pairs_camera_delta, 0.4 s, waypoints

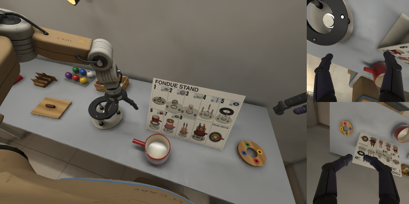R 352 22 330, 8 44 90, -100 4 7, 27, tips 0 -22 146, 0 22 147. L -158 42 639, 1 62 79, 98 -18 13, 126, tips 0 75 146, 0 -74 147. Base. Camera 1463, 0 -63 -77

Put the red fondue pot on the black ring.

R: position x=+1 y=+0 z=+0 index index_x=+0 index_y=+0 index_z=+0 | L: position x=+97 y=+43 z=-42 rotation rx=-0.5 ry=+19.3 rz=+24.2 thumb thumb_x=+0 thumb_y=+0 thumb_z=+0 index index_x=+0 index_y=+0 index_z=+0 | base forward=+0 left=+0 turn_left=+0.0
